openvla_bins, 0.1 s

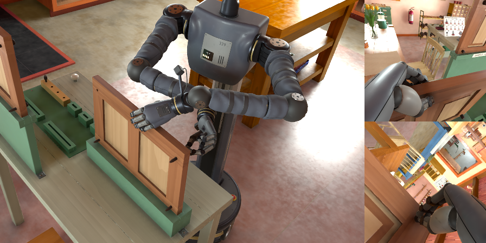R 20 92 1195, -70 41 -58, 65 69 -31, 0, tips 15 41 124, 24 49 125, 6 47 123, -10 43 57, -22 42 52. L -140 -23 1261, -56 17 81, 75 -31 59, 18, tips 17 -37 123, 22 -71 126, 4 -70 126, -13 -69 122, -27 -67 110. Base. Camera 1194, 10 -76 -65

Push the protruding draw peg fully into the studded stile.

131 126 130 128 128 128 0 128 128 128 128 128 128 128 128 128 128 128 128 128 128 128 127 128 127 128 128 128 9 128 128 128 128 128 128 128 128 128 128 128 128 128 128 128 128 128 128
